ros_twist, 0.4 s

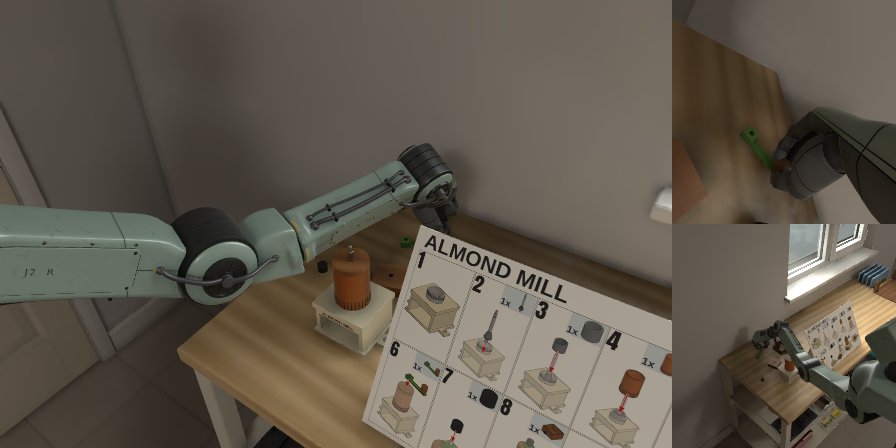R 826 -322 38, 17 -30 -94, 86 51 0, 14, tips 20 38 149, 30 72 150, 8 71 150, -13 48 75. Camera 24 -589 727, 66 42 -62, 49 -87 -6

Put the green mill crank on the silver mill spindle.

twist: {linear: {x: 0.000, y: -0.001, z: 0.105}, angular: {x: 0.00, y: 0.00, z: 0.00}}
gripper: {position: 0.000}
thumb: {thumb_x: -0.002, thumb_y: 0.005, thumb_z: 0.000}
index: {index_x: 0.002, index_y: -0.003, index_z: 0.000}
middle: {middle_x: 0.000, middle_y: -0.005, middle_z: 0.000}
ring: {ring_x: 0.000, ring_y: 0.003, ring_z: -0.012}
